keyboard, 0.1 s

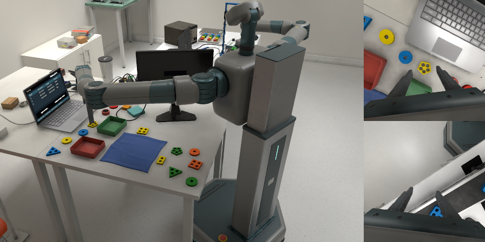R 419 853 2049, 0 100 0, -87 0 -49, 77. L -483 916 1450, 0 100 0, -28 0 96, 80. Base. Camera 970, 0 54 84, 100 0 0

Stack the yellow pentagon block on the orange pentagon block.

L> f8
